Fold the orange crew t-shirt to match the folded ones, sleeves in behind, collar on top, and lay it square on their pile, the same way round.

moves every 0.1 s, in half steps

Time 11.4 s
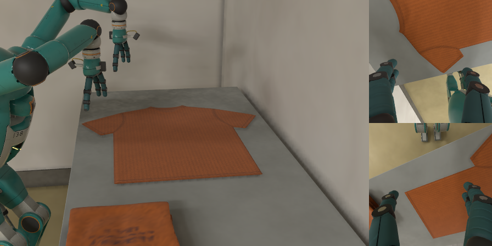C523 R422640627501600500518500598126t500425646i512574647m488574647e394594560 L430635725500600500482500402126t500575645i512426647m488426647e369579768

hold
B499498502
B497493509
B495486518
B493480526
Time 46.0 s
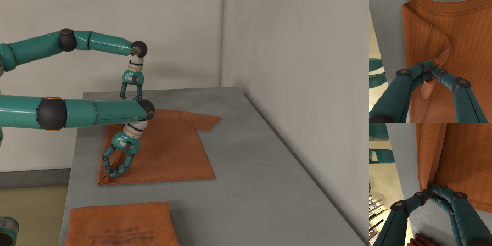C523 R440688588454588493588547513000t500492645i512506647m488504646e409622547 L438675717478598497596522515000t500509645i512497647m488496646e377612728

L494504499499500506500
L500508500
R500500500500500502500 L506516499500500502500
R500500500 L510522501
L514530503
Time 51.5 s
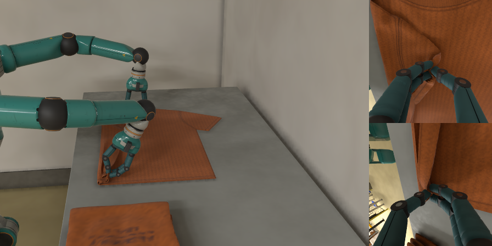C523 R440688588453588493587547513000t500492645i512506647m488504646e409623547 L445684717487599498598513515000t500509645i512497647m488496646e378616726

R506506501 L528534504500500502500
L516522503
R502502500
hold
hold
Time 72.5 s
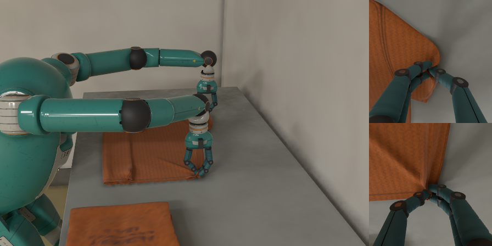C523 R511691597504600501599496515000t500491645i512503647m488503646e465619538 L521687726499600500599501515000t500506645i512495647m488494647e447628721

R494488499500500496500 L474470496
R494490499502500496500 L472468496
R492490497 L469466495498500500500
R492490497500500498500 L469466495
R490490499500500496500 L467466495
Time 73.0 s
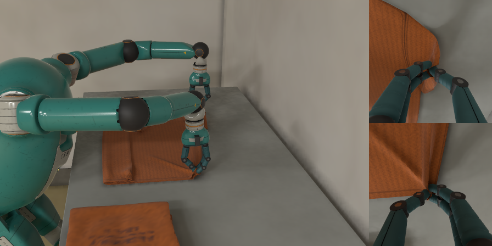C523 R510688596507600501599492515000t500491645i512503647m488503646e464617535 L513678725500600500599500515000t500506645i512495647m488494647e438622729

R490490499501500494500 L465464495500500500500
R490490497501500494500 L465458495
R488490497501500494500 L463454493
R486490497501500494500 L461450493498500500500
R486488497499500494500 L459450494
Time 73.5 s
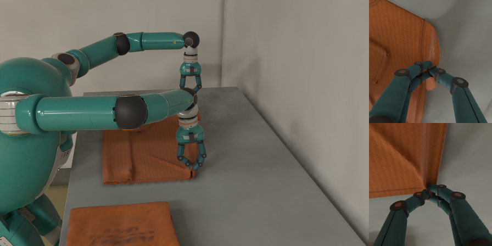C523 R507685596513599502598486515000t500491645i512503647m488503646e463614530 L503666723501600500599499515000t500506645i512495647m488494647e429616735

R486488497499500494500 L457450494
R484490497502500496500 L457456494500500498500
R484494495502500496500e495486488 L457460494
R484494495501500494500 L455472492
R484496497501500494500 L453484492
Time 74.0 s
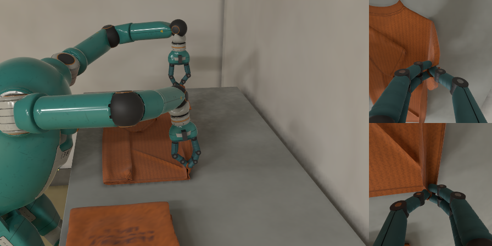C523 R502683595519598503597481515000t500491645i512503647m488503646e462611526 L491655722502600501599498515000t500506645i512495647m488494647e418609739

R484500497501500494500 L453498492
R484502497501500492500 L451508492
R484504497501500492500 L451520492500500498500
R484506497501500494500 L449528492
R484508497501500494500 L451532492
